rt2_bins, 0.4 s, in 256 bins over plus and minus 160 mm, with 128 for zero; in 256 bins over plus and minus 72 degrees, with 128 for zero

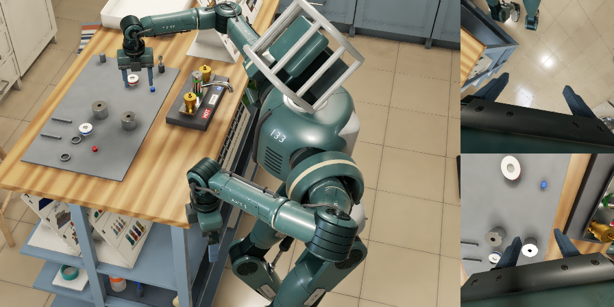R 397 -528 125, 0 1 -100, -99 13 0, 66. L 343 236 257, 0 0 -100, 0 100 0, 110. Base. Camera 529 1164 1485, -18 -68 -71, -97 25 0

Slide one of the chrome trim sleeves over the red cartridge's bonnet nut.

0 200 125 111 128 128 148 101 128 128 128 128 128 128 0 128 128 128
